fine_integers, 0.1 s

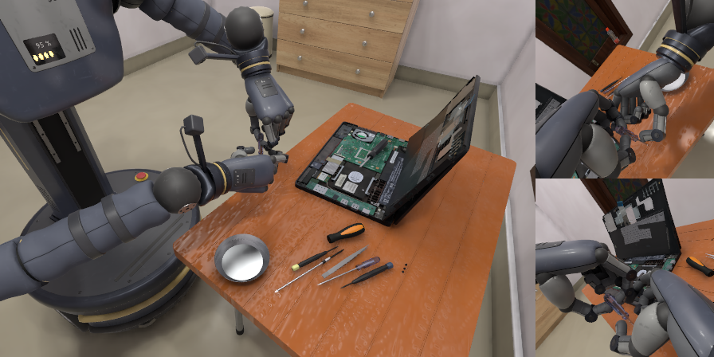R 449 147 623, -32 89 -32, 94 34 0, 15, tips 17 25 107, 17 67 107, 6 44 71, -10 41 62, -22 41 56. L 451 143 640, 0 0 -100, -86 50 0, 1, tips 17 -35 106, 19 -56 108, 6 -44 63, -10 -43 56, -22 -42 51. Camera 690 -290 1003, -34 65 -68, 87 49 3
44891,14743,62290,-11348,-16225,-8216,1546,1697,2472,10721,1740,6679,10736,640,4356,7070,-1000,4145,6222,-2182,4056,5623,45140,14314,64046,15661,-27225,22,57,1735,-3459,10573,1852,-5590,10822,648,-4443,6297,-1042,-4252,5570,-2193,-4159,5087

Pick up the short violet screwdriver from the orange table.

44883,14746,62284,-11347,-16225,-8214,1738,1688,2406,10714,1672,6938,10736,639,4357,7367,-1001,4147,6452,-2169,4059,5735,45146,14313,64058,15661,-27225,25,0,1791,-4243,10156,2013,-4620,10268,649,-4451,6298,-1018,-4244,5570,-2150,-4156,5082
